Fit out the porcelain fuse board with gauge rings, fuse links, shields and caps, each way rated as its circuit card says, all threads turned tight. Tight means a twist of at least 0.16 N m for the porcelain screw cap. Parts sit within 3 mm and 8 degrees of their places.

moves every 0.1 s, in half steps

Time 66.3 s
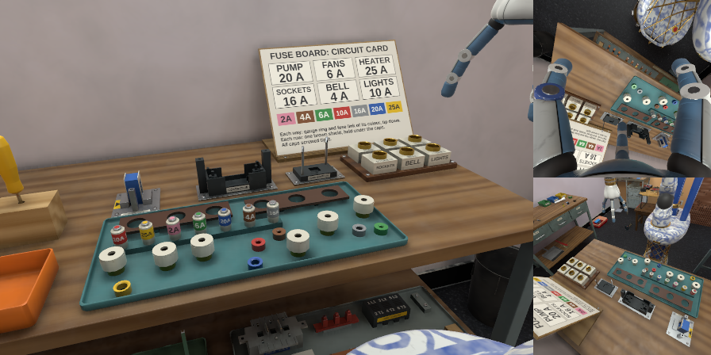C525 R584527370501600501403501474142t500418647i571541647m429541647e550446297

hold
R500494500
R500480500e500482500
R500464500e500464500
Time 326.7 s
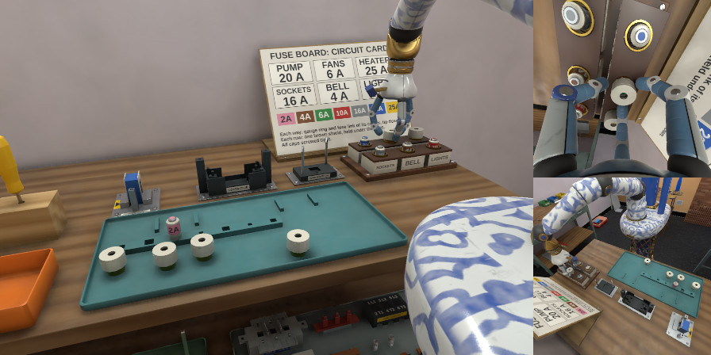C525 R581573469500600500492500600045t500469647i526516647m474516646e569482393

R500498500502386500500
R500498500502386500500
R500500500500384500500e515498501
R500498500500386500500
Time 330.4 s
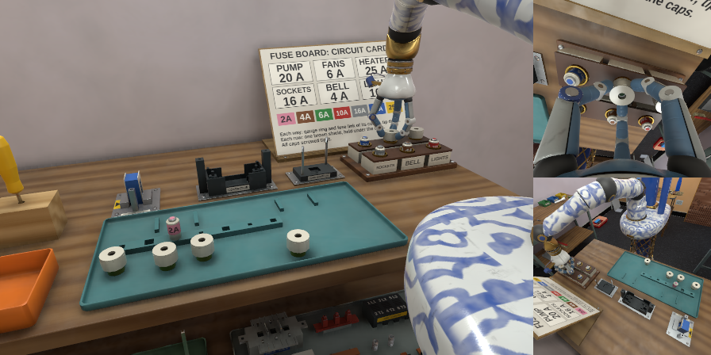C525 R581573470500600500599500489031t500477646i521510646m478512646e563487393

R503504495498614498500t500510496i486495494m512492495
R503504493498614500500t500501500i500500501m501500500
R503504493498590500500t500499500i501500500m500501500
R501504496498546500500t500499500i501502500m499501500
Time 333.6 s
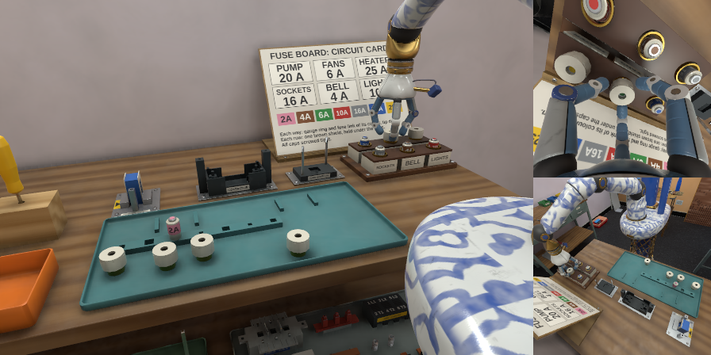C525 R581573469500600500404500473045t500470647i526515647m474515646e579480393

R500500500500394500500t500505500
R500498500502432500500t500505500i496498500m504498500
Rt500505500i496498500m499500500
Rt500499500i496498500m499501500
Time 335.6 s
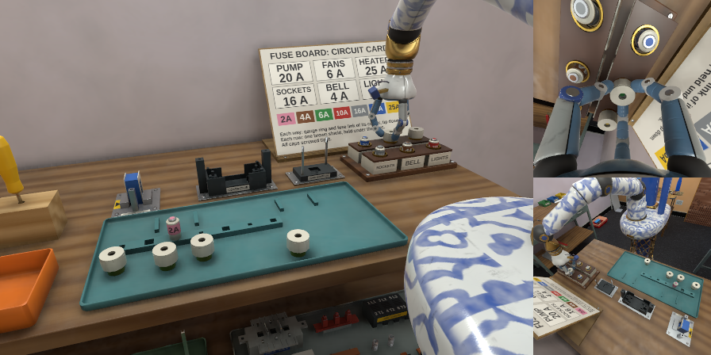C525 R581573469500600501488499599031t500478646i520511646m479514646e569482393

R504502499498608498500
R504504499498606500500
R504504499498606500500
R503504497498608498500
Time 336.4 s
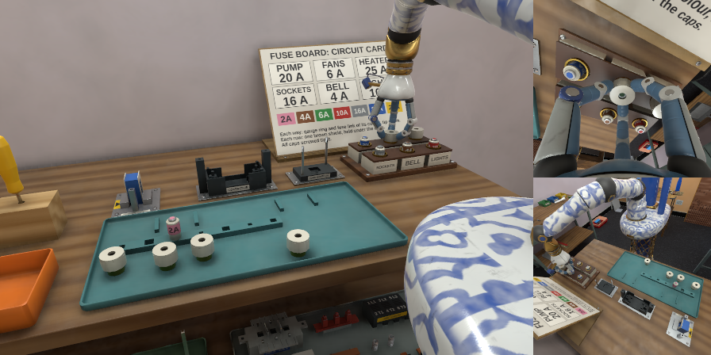C525 R581573470500600500600500504031t500477646i520511646m480513645e563487393

R503504495498608498500
R503504495498606500500
R503504495498598500500i469488481m525481483
R503504495498584498500i467491482m522478484
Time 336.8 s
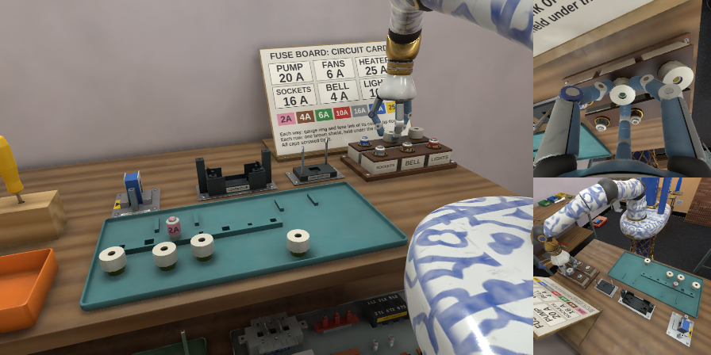C525 R581573470500600501577501436031t500477646i523506646m483517645e561488393

R503504497498554498500t501525487i466494481m520477484
Rt501524487i465496481m519475484
Rt501524487i464498481m518473484
Rt501524487i463499482m518472484
Rt501519491i470497486m517480488
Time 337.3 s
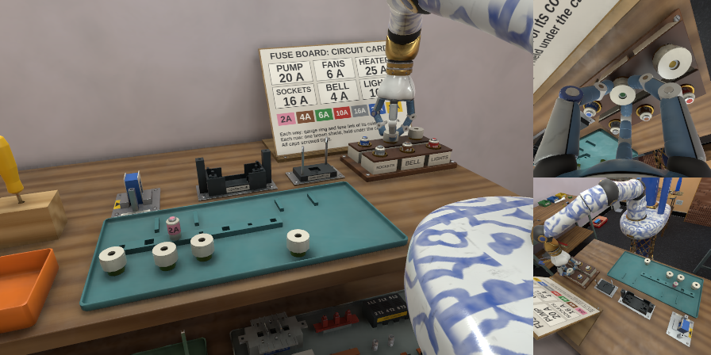C525 R580573470500600501560500420031t500478646i524504645m484518645e561489393

Rt500506497i490498497m506493497
R505502495t500499500i501500500m500501500
Rt500499500i501501500m499500500
R503502497t500499500i501502500m498501500
Rt500499499i501503500m497501500
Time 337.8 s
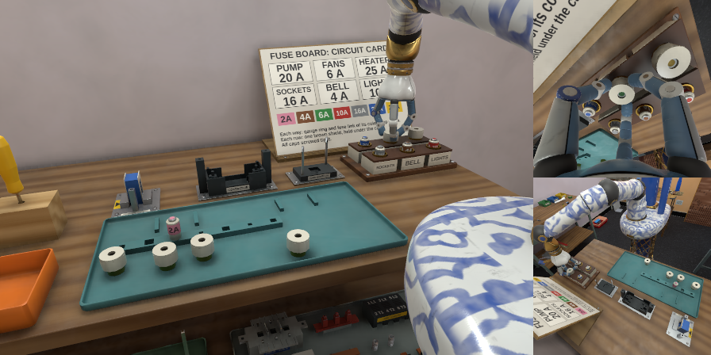C525 R581573469500600500560500420036t500474647i526503645m483519645e560489393

Rt500496499i503506500m494501500
Rt500496500i502508501m493499501
R500498500t500496500i501508501m494497501
R500478500500496500500i499506501m495497501
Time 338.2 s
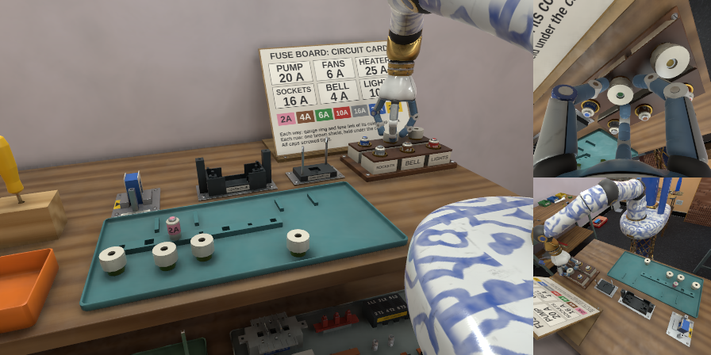C525 R581573469500600500559500420043t500470646i528510646m478519645e561489393

R497454497500488500500i500504500m496498501e494478491
R487440478500466500500i500503500e479456478
R470438458500446500500e463436463
R453456435500436500500m499500500
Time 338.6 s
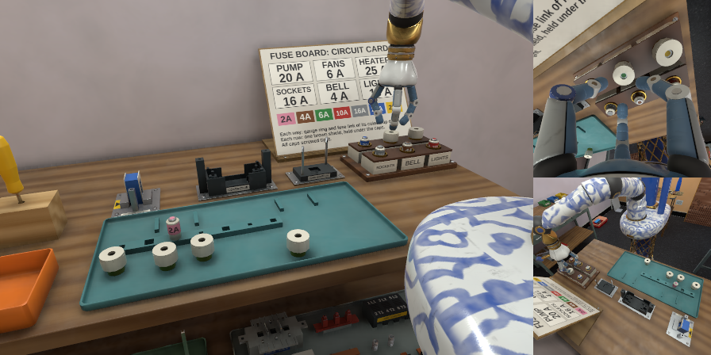C525 R578563465500600500576500435047t500468646i527515646m473516647e556480389

R438480416500436500500m499500500
R431496405500438500500
R430500401498438500500
R430500401498438500500
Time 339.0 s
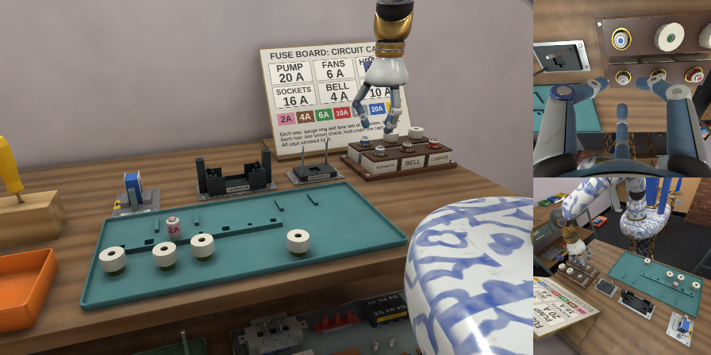C525 R565560447500600501597500474047t500468646i527516646m473516647e546464374

R431500403498438500500
R431500403498438498500
R433500402498438498500e482454428
R431502403498438500500
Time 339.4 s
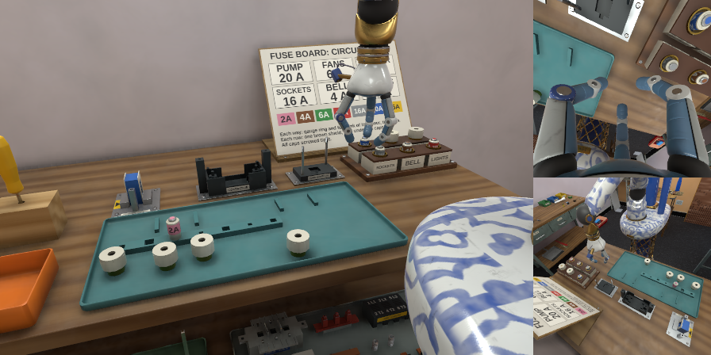C525 R553560430500600501599500512047t500468646i527516646m473516647e541452359

R433500402500438500500
R433500404500438500500
R433500402498440500500
R433502404498448498500
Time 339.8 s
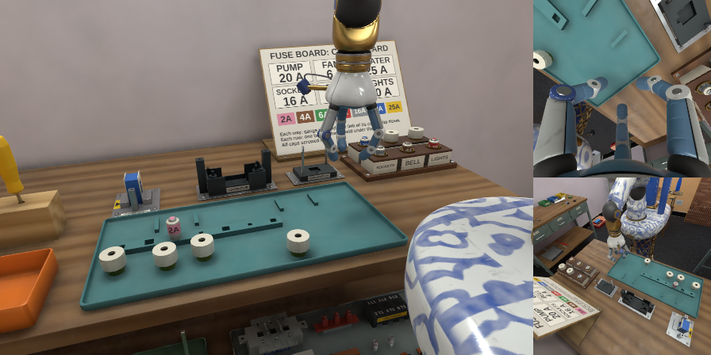C525 R537560407500600501582500558047t500468646i527516646m473516647e542444345

R435502404498454500500
R435504404498454500500
R436508406498450500500
R439516411500444500500
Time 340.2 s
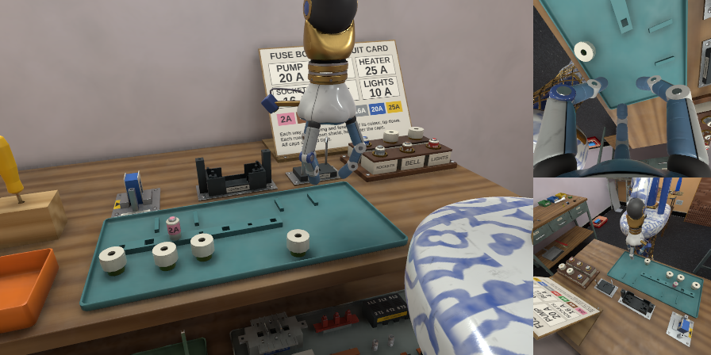C525 R523561387500600501557499582047t500468646i527516646m473516647e543439334

R442522417500438500500
R454528434498436500500
R467532454498436500500
R482532475498452502500
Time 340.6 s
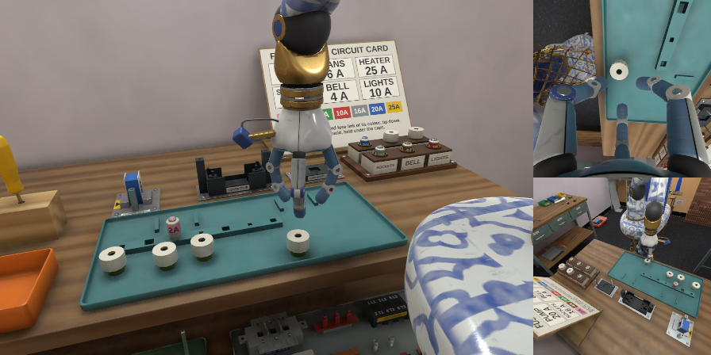C525 R513566374501600501520499598047t500468646i527516646m473516647e540440331

R493526489498470502500
R500518498498484500500
R500510500
R500504500
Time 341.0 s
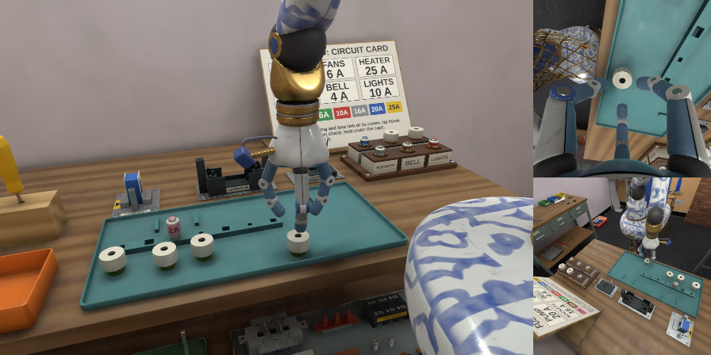C525 R512571372501600500499500600047t500468646i527516646m473516647e539442333

hold
hold
hold
hold
R500518500
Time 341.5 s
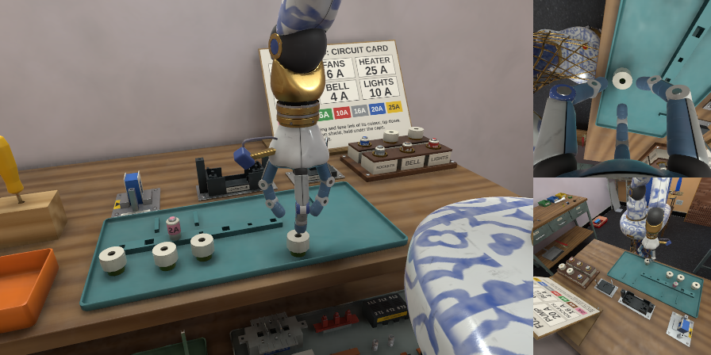C525 R512572372500600500499500600047t500468646i527516646m473516647e539442333

R498536500
R498542502
R500536500500500502500t500502500i498499500m502499500
R500528500t500504500i496498500m504498500
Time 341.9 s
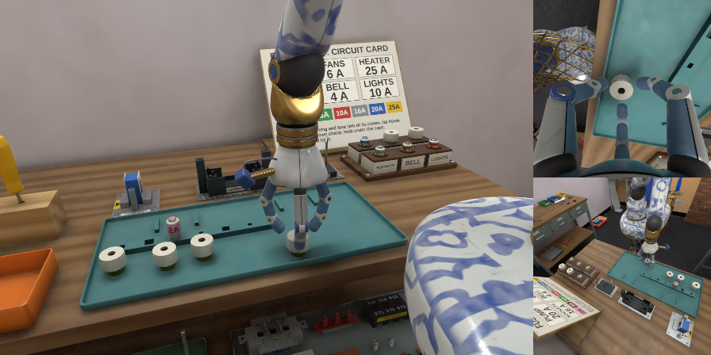C525 R511580372500600500499500600046t500469646i527515646m473516647e534446337

R500520500
Rt500504500i496498500m504497500
R500502500t500504500i496498500m504497500
Ri496498500m504497500
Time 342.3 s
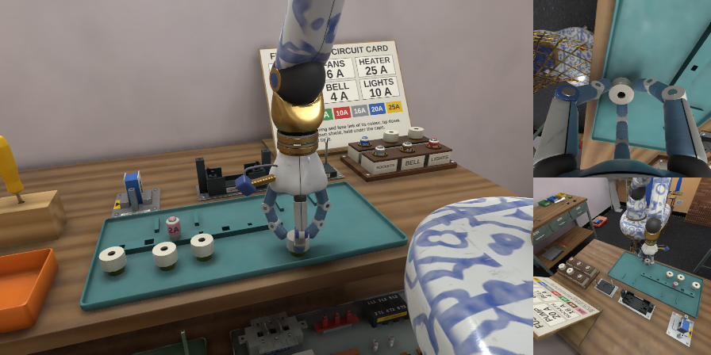C525 R511582372500600500500500600037t500473646i523513646m477513647e533447339

Rt500504500i496498500m504498500
Rt500499500i496498500m500500499
R500496500t500504499i495497498m506497498
R500488500t500511495i486492493m515491492
R502470502500490500500t500515494i484491491m519489491e512484479
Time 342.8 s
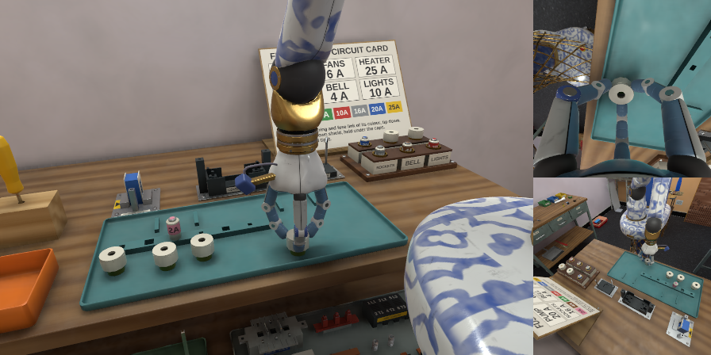C525 R511581372500600500499500600033t500475646i520512646m479512646e534447338

R505452503500478500500e523474476
R507436511500460500500t500513495m517490492
R512430524502444500500t500515494i483490491m519489490
R521432540502434500500t500517493i481489490m522488489
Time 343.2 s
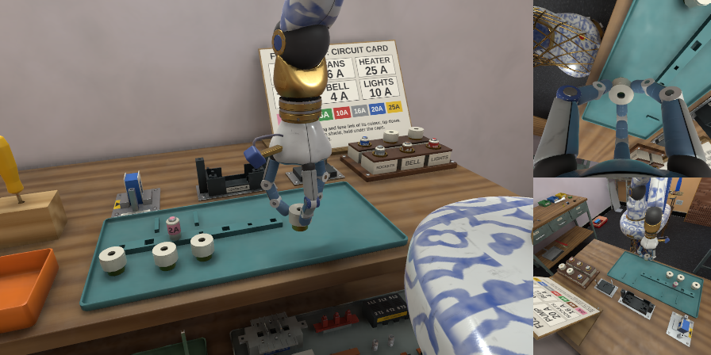C525 R513569375500600500473500596031t500475646i519511646m479512646e542440334

R528440551500434500500t500519492i479487488m524487487
R536452568500434498500
R543460581500434498500
R547470590500438500500m523486487
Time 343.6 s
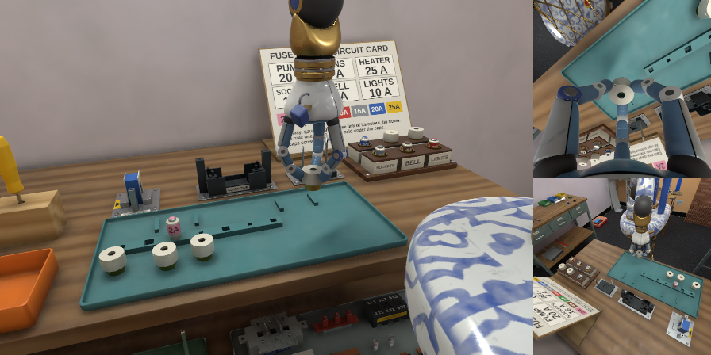C525 R520558388500600500431500572031t500476646i519511646m480512646e551437339

R552480595500442500500
R553490599502444500500
R551494599502446500500
R553496599502446500500
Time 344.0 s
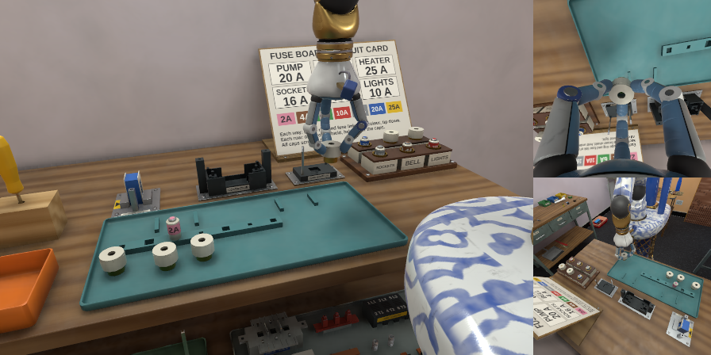C525 R530555405500600500410500543031t500476646i520511646m480512646e556439350

R553498601502444502500
R553500599502442502500
R553498599500444500500
R553498599502450500500
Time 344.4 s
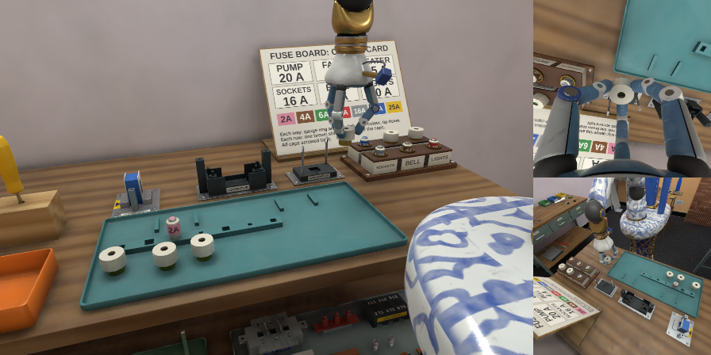C525 R542555428500600499400500499031t500476646i520511646m480512646e561446364

R553500599502458502500
R553504599502458502500
R553506599502456500500
R552510595502448500500
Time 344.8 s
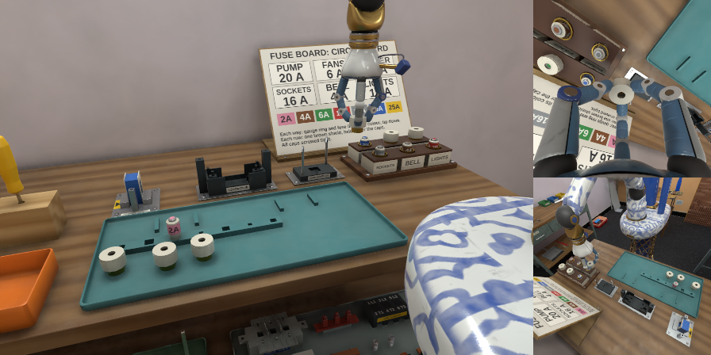C525 R554556449500600499406500467031t500476646i520511646m480512646e568456377

R549514589502442502500
R539520571502438502500
R526522550502440500500
R512522526504454499500t500518491i478488487
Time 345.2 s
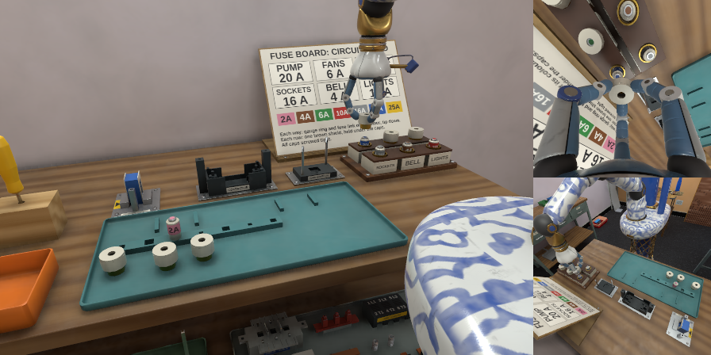C525 R562559463500600499425499434031t500476646i520511646m480512646e574470388

R505520511502470502500
R500514502502486502500
R498508500t500516493i481490490m519487490
Rt500512495i485492492m515489492
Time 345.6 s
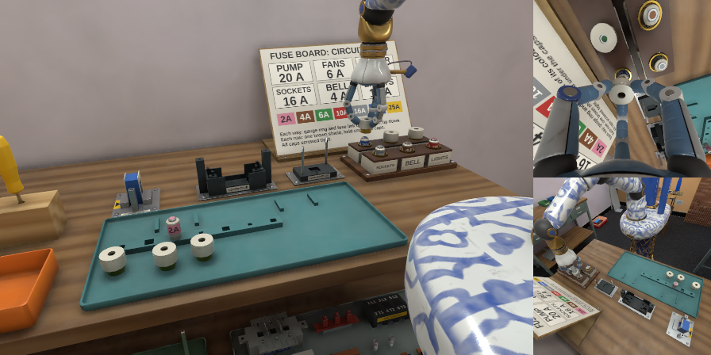C525 R563563465500600500439500421031t500476646i519511646m480512646e575472389

hold
Ri485491493m516490492
Rt500513495
hold
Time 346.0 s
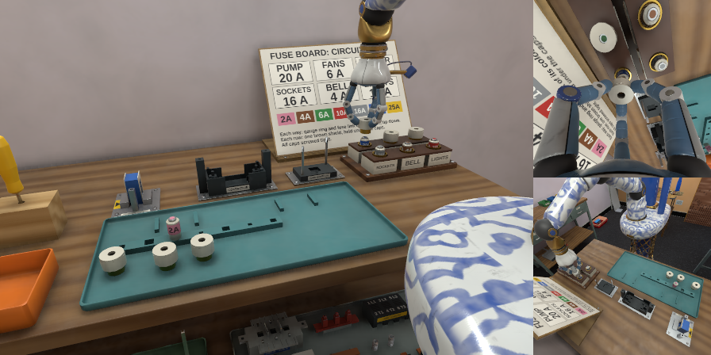C525 R563563465500600500438500421031t500476646i519511646m479511646e575472389

hold
R500514498
R501526496
R499532496
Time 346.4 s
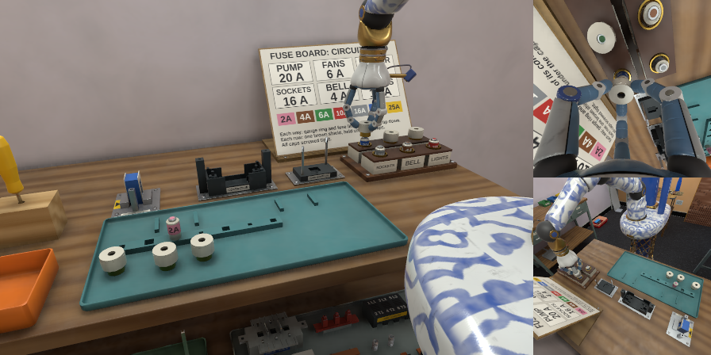C525 R563566465500600500438500421031t500476646i519511646m479511646e575472389

R500528498
R500522500
R500516500
R500510500
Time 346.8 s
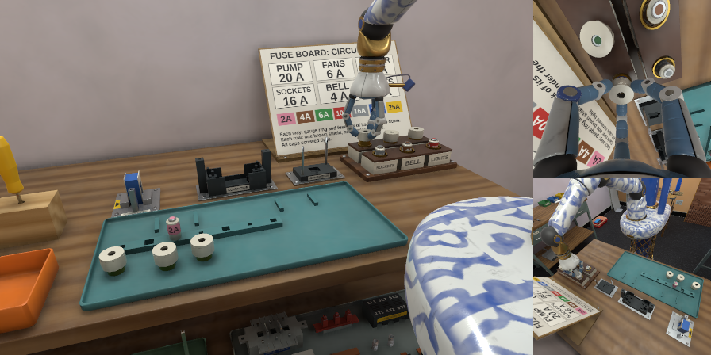C525 R563571465500600500438500421031t500476646i519511646m479511646e575475391

hold
R500502500t500515494i483490491m519489491
Rt500517493i480488489m521487489
R500502500500508500500t500519491i478487487m523486487e490502500
R500502500500544500500
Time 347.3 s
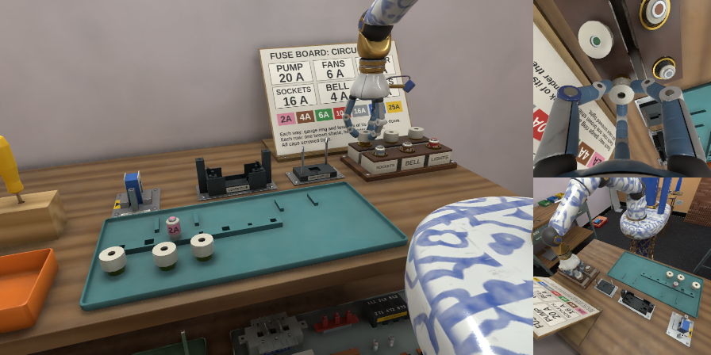C525 R563571465500600500437500423031t500476646i519511646m479512646e574475390

R500502500500584500500
R500502500498606500500
R500502498498612500500
R500504498498612498500
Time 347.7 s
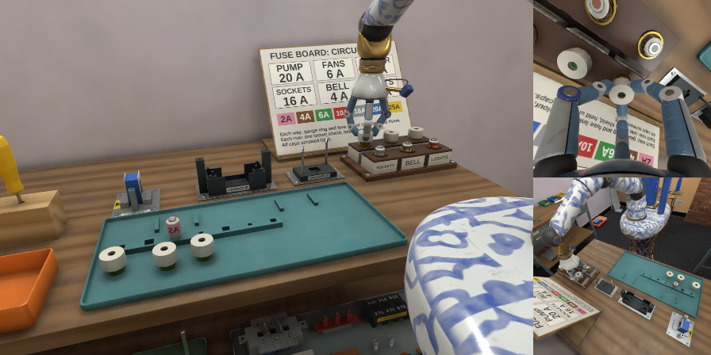C525 R563571465500600500405500470031t500476646i520511646m480512646e570475390

R500504498498612498500
R500504498498610500500
R502504498498610500500
R502504498498610500500
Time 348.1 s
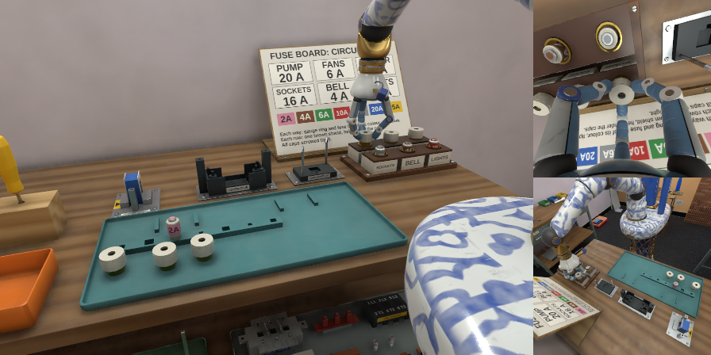C525 R563571465500600500417500556031t500476645i519511646m479512646e566476389

R500504498498610498500e470510496
R500504498498612498500
R499504496498612500500
R501504496498612500500
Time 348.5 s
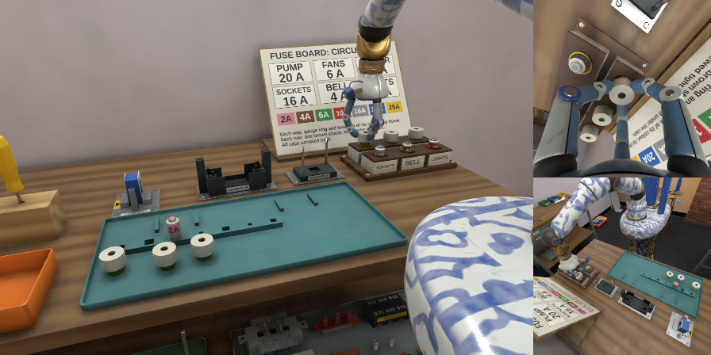C525 R563571465500600500473500596031t500477645i519511646m480512646e561477389

R501504496498610500500
R501504496498610498500
R499504496498610498500
R499504496498610500500t500517492m521483487
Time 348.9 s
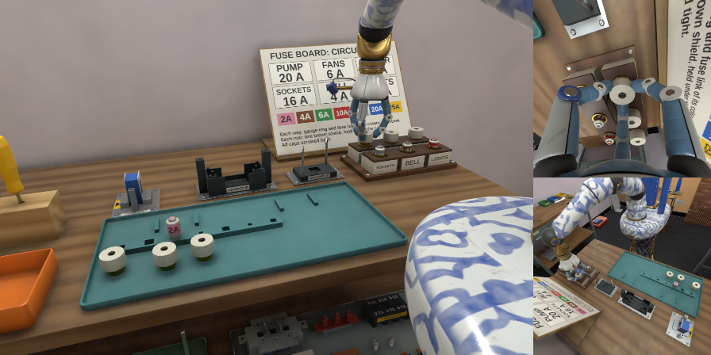C525 R563571465501600501559499581031t500477645i520512646m480513646e557479388

R499504496498610500500e477516497
R499506496498610500500
R499506496498610500500
R499504496498610500500
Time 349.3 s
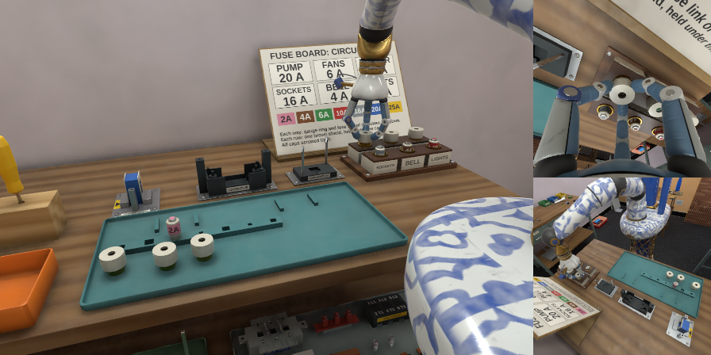C525 R563571465500600501599500515031t500477645i520511646m480512646e553482388

R499506496496612499500t500513494i482491491m516488491
R499506496496610499500t500505499i493497498m506496498
R499506496498604500500t500500499i500501500m500501500
R499506496500566500500t500499500i501501500m499501500
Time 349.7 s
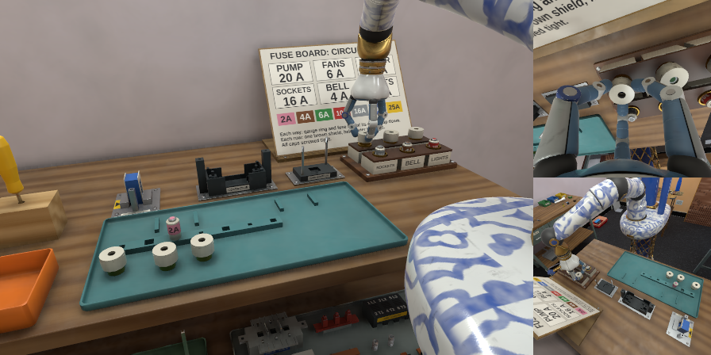C525 R563571465500600500581500441032t500475646i522511646m480513646e551484388

R499506496500526500500t500499500i501502500m498501500
Rt500499500i501502500m497501500
Rt500497500i501502500m496501500
Ri501502500m497501500
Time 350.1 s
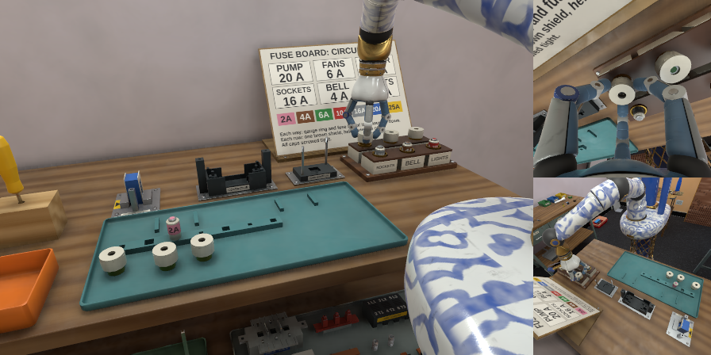C525 R563572465500600501573501432037t500473646i524513646m478514646e550484387

R500498500500470500500
R500498500500426500500t500501500e507496503
R500498500500396500500t500500501i501501500m498501500
R500500500500388500500t500499500
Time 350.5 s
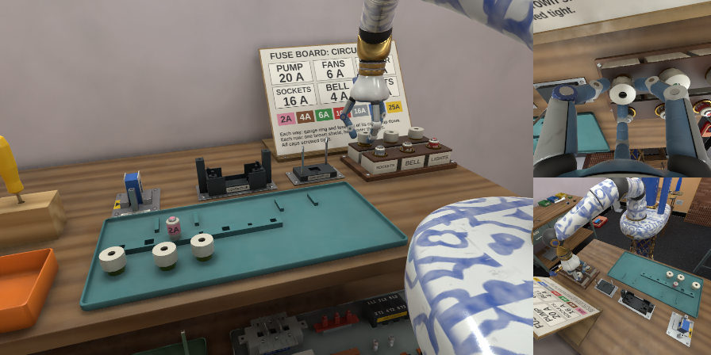C525 R563572464500600500592500460041t500472646i525514646m476515646e551483388

R500498500502386502500t500498500i501501500
R500498500502384502500
R500498500500384502500i501500500e515492503
R500498502500386502500t500499501m499500501
